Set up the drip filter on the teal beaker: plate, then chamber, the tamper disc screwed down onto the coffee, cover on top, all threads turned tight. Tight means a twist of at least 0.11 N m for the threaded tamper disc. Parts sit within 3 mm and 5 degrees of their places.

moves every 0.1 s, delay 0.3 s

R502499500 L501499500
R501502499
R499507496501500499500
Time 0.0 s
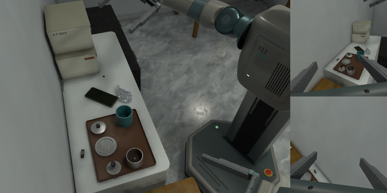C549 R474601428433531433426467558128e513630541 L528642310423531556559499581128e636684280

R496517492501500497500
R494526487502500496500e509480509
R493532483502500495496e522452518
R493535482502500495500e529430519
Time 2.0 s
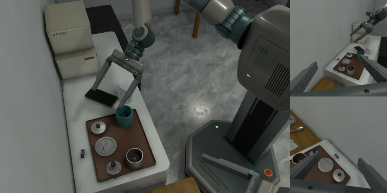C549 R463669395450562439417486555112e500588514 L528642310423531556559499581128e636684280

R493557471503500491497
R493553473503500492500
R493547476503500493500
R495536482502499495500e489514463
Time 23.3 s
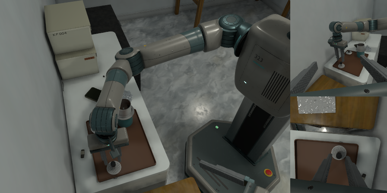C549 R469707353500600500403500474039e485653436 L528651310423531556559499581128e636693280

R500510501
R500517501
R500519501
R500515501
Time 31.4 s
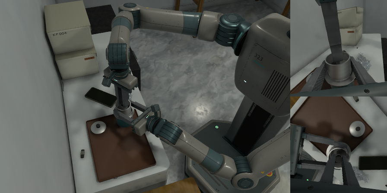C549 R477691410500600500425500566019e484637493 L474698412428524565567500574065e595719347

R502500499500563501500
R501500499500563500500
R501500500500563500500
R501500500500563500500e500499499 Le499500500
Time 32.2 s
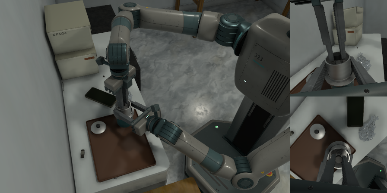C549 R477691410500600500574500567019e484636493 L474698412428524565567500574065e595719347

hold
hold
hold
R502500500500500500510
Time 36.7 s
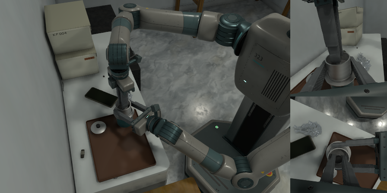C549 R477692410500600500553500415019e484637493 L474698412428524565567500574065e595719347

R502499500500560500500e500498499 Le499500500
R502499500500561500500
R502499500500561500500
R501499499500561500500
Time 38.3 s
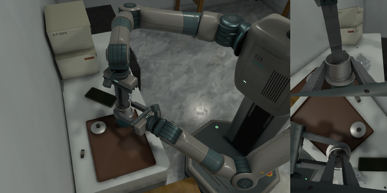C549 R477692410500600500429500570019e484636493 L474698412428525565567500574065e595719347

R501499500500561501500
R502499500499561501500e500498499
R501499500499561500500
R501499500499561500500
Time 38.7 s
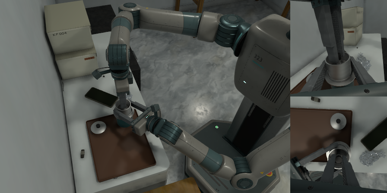C549 R476692410500600500498500600019e484637493 L474698412428524565567500574065e595719347

R501499499500561500500
R501499499500561500500
R502499499500558500500
R502499500500540500500
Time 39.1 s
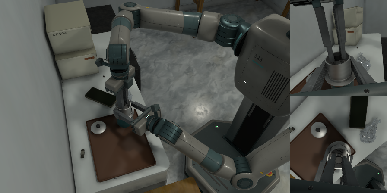C549 R477692410500600500561500579019e484636493 L474698412428525565567501574065e595719347

hold
hold
R501499500500501500500
hold
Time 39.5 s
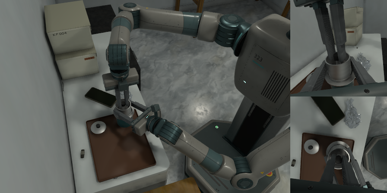C549 R477692410500600500596500529019e484637493 L474697412428524565567500574065e595719347

R501499499500500500510
hold
hold
hold
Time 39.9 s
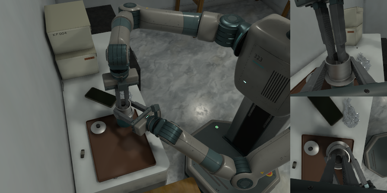C549 R477692410500600500596500527029e484637493 L474697412428524565567500574065e595719347

R501498500500497501500
R501498500500477501500e500497501
R502498500500455500500
R502499500500441500500
R501499500500436500500
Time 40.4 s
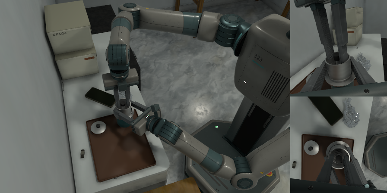C549 R476692410500600500595500530029e484636493 L474697412428524565567500574065e595719347

R501499500500435500500
R501499500500434500500e500500501
R502499500500434500500
R501498500500434500500
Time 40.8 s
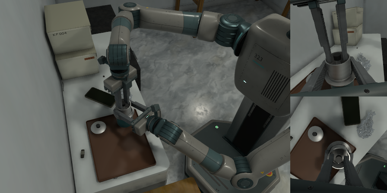C549 R477692410500600500560500580029e484636493 L474697412428524565567500574065e595719347

R501498500500434500500
R501499500500434500500
R502499500500435500500e500500501
R502499500500435500500
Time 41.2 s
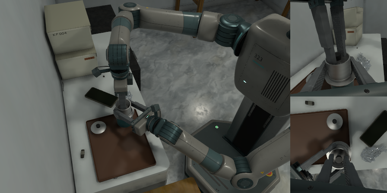C549 R477692410500600500481500598029e484636493 L474698412428524565567500574065e595719347

R501499500500435500500
R501499500500434500500
R501499500500434500500
R501499499500434500500e499498499
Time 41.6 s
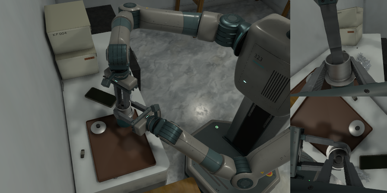C549 R477692410500600500415500553029e484637493 L474697412428524565567500574065e595719347

R501499499500434500500 Le499499500
R501498500500435500500e500500499
R502498500500435500500
R502500500500434500500
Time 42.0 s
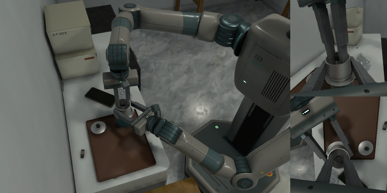C549 R476692410500600500407500463029e484636493 L474698412428524565567500574065e595720347

R501499500500434500500
R501498500500434500500
R501498500500435500500e500500500
R501498500500435501500
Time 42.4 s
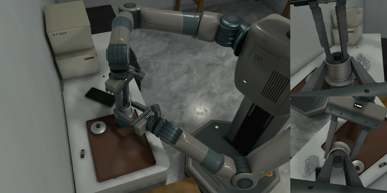C549 R477692410500600500454500411029e484637493 L474698412428524565567500574065e595719347

R501499500500434501500
R502499500501434500500
R501499500501434500500e499498497
R501499499500438500500
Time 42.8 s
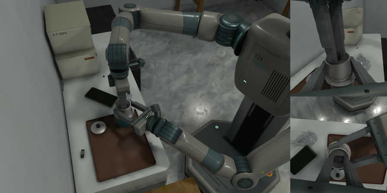C549 R476692410500600500534500406029e484637493 L474697412428524565567500574065e595718347

R501499500500457500500
hold
hold
R502499499500499501479
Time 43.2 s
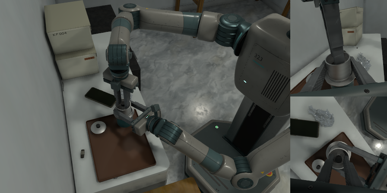C549 R476692410500600500595500469029e484637493 L474698412428524565567500574065e595719347

hold
hold
hold
R501499500500504500500
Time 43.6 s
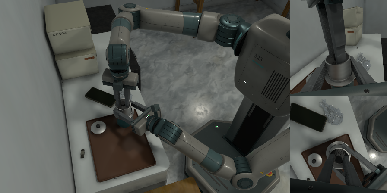C549 R477692410500600500598500479019e484637493 L474697412428524565567500574065e595719347

R501499500500523500500
R501499500500545500500
R501498500500560500500
R501498500500565500500
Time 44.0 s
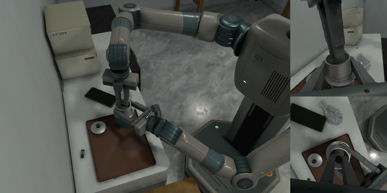C549 R477692410500600500596500470019e484637493 L474698412428524565567500574065e595719347

R501499500499565500500e500498499
R502499500499565501500
R502498500500566501500
R502498499500566500500
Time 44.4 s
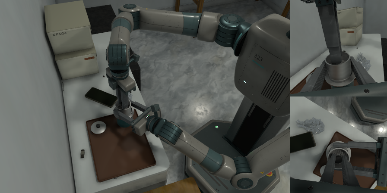C549 R476692410500600500547500412019e484638493 L474698412428524565567500574065e595719347

R501499499500566500500
R501499499499565500500
R501499500499565500500e500497500
R502499500499566500500
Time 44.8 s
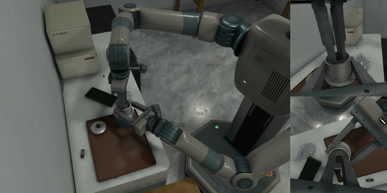C549 R477692410500600500477500403019e484637493 L474697412428524565567500574065e595719347

R502498500500566500500
R502498499500566500500
R501499499500566500500
R501499499500566500500
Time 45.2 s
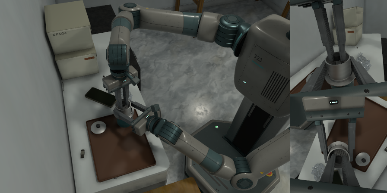C549 R477692410500600500413500451019e484637493 L474698412428525565567500574065e595720347

R501499500500565501500
R501498500500565501500e500497501
R502499500499566501500
R501499499499566500500
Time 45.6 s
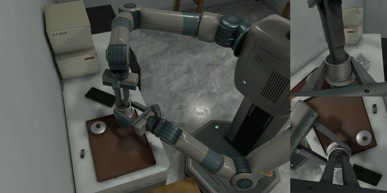C549 R476692410500600500409500541019e484637493 L474697412428524565567500574065e595720347

R501499499500566500500
R501499499500566500500
R501498500500566500500
R501498500500565501500e500499501
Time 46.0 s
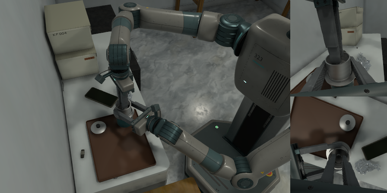C549 R477692410500600500468500595019e484637493 L474698412428525565567500574065e595719347

R501498500500565501500
R501499500500566500500
R501499499500566500500
R501499499500562500500e500498500 Le499500500
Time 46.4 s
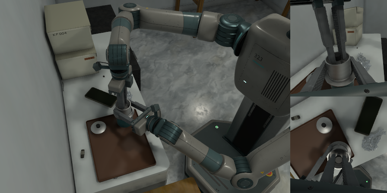C549 R477692410500600500548500588019e484636493 L474697412428524565567500574065e595719347

R501498500500543501500
R502498500
hold
hold
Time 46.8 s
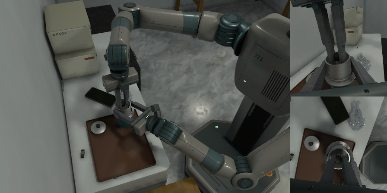C549 R476692410500600500593500537019e484637493 L474698412428524565567500574065e595719347

hold
R501499499500500500510
R501499500500500500509
hold
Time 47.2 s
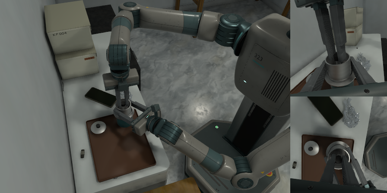C549 R477692410500600500596500527019e484636493 L474697412428524565567500574065e595719347

hold
R501498500500496500500
R501498499500477500500
R502499499500456500500
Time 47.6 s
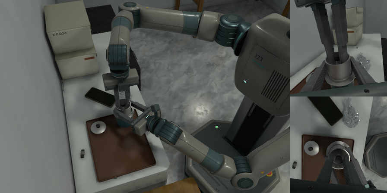C549 R476692410500600500596500527028e484636493 L474698412428524565567500574065e595719347

R502499500500441500500
R502499500500436500500
R501499500500434500500
R501499500500434500500e500500501
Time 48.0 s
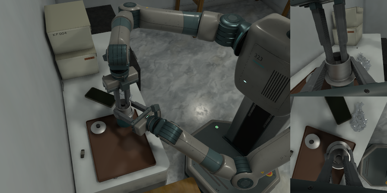C549 R477692410500600500581500558028e484636493 L474698412428524565567500574065e595719347

R501499500500434500500
R501498500500434500500
R501498500500434500500
R501499500500435500500
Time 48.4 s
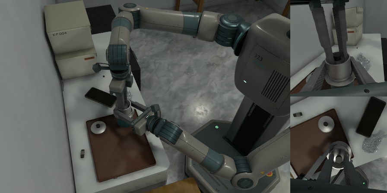C549 R477692410500600500502500600028e484637493 L474697412428524565567500574065e595719347

R501499500500435500500e500500501
R502499500500434500500
R502498500500434500500
R502499500500434500500
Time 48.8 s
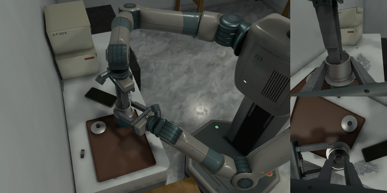C549 R476692410500600500428500569028e484637493 L474697412428524565567500574065e595719347

R501499499500435500500e500501501
R501499499500435500500
R501498500500434500500
R501499500500434500500
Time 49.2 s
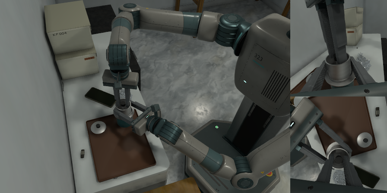C549 R477692410500600500400500494028e484637493 L474697412428524565567500574065e595719347

R501499500500434500500
R501499500500435500500e500499499 Le499500500
R502499500500435500500
R501498500500434500500
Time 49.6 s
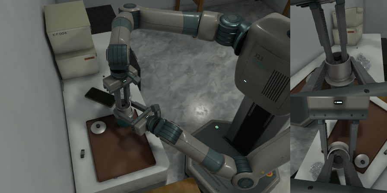C549 R477692410500600500430500429028e484637493 L474697412428524565567500574065e596718347

R501498500500434500500
R501499500500434500500
R502499500500435501500e500499499
R502499500500435501500 Le498501499
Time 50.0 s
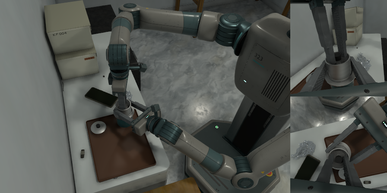C549 R476692410500600500515500401028e484638493 L474697412428524565567500574065e595719347

R501499500501434501500e499498497
R501499500501438500500
R501498499500457500500
R502498500500479500500
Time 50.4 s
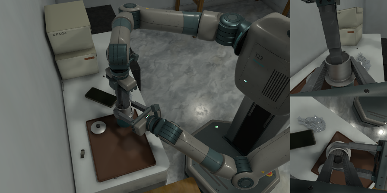C549 R477692410500600500583500444028e484638493 L474698412428524565567500574065e595719347

R502499500
R501499500500499500480
hold
hold
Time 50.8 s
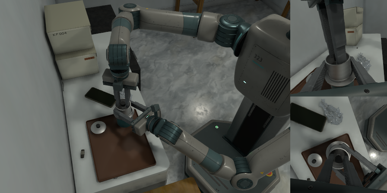C549 R477692410500600500598500479028e484637493 L474697412428524565567500574065e595719347

hold
R502499500500504500500
R501499500500523500500
R501499500500545500500
R501499500500560500500
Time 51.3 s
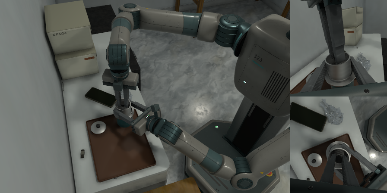C549 R476692410500600500598500479019e484637493 L474698412428524565567500574065e595719347

R502499500500565500500
R502499500500565500500e500499500
R502499499500565500500
R501499499500566500500
